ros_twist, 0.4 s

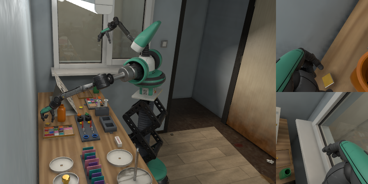R 499 -201 522, 0 0 -100, 100 -1 0, 96, tips 15 -12 123, 21 106 124, 4 106 125, -12 107 121, -28 104 102. L 551 558 39, -1 -1 -100, -98 -20 1, 32, tips 15 -14 124, 15 -78 126, 7 -44 74, -10 -40 66, -22 -40 59. Base. Camera -533 1856 933, 28 -89 -36, -94 -34 9

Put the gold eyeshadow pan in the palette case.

right_twist: {linear: {x: 0.000, y: 0.000, z: 0.000}, angular: {x: 0.00, y: 0.00, z: 0.00}}
right_gripper: {position: 0.096}
right_thumb: {thumb_x: 0.000, thumb_y: 0.000, thumb_z: 0.000}
right_index: {index_x: 0.000, index_y: 0.000, index_z: 0.000}
right_middle: {middle_x: 0.000, middle_y: 0.000, middle_z: 0.000}
right_ring: {ring_x: 0.000, ring_y: 0.000, ring_z: 0.000}
right_little: {little_x: 0.000, little_y: 0.000, little_z: 0.000}
left_twist: {linear: {x: 0.001, y: 0.003, z: -0.026}, angular: {x: 0.00, y: 0.00, z: 0.00}}
left_gripper: {position: 0.024}
left_thumb: {thumb_x: 0.000, thumb_y: -0.012, thumb_z: 0.000}
left_index: {index_x: 0.000, index_y: 0.015, index_z: 0.000}
left_middle: {middle_x: 0.000, middle_y: 0.000, middle_z: 0.000}
left_ring: {ring_x: 0.000, ring_y: 0.000, ring_z: 0.000}
left_little: {little_x: 0.000, little_y: 0.000, little_z: 0.000}
cmd_vel: {linear: {x: 0.000, y: 0.000}, angular: {z: 0.000}}
